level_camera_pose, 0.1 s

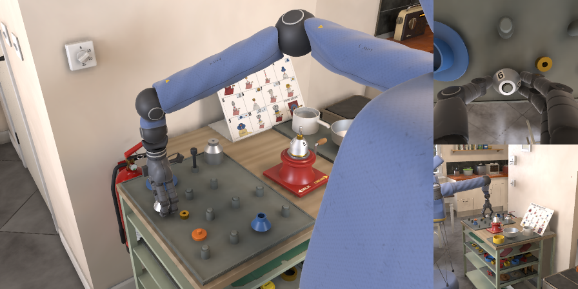R -195 816 1028, 0 100 0, 48 0 -88, 52, tips 0 -38 177, 15 37 178, -15 37 178. Base. Camera 849, -1 51 86, 100 3 0
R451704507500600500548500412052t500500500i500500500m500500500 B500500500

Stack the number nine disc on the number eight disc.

R451702507500600500548500412037t500505499i500495499m500495499
